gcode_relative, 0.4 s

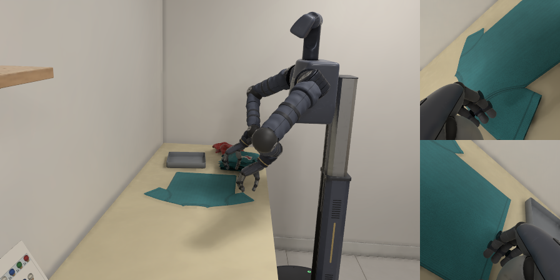R 377 -187 63, 0 0 -100, 100 -5 0, 32, tips 15 24 124, 21 70 126, 4 70 126, -13 71 122, -28 73 109. L 301 115 63, 0 0 -100, -100 5 0, 32, tips 15 -23 124, 21 -70 125, 4 -70 125, -13 -71 122, -28 -73 109. Base. Camera 391 1872 726, 5 -97 -24, -100 -6 3

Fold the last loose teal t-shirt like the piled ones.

T1 G91 G1 X-0.1 Y-0.2 Z-12.5 A0.0 B0.0 C0.0 S31.6
T2 G91 G1 X0.1 Y-0.1 Z-11.4 A0.0 B0.0 C0.0 S32.0
